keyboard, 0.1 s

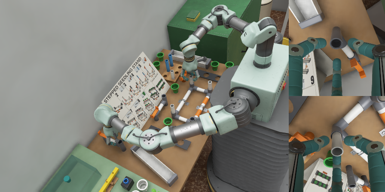R 39 1224 1145, -1 100 -2, -29 -2 -96, 34, tips 0 -25 147, 22 12 147, -22 13 147. L -390 1211 760, 0 100 0, -61 0 -79, 46, tips 0 31 147, 26 -15 147, -27 -15 147. Base. Camera 1329, -15 75 64, 98 20 0

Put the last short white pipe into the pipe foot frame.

R> r5 w1
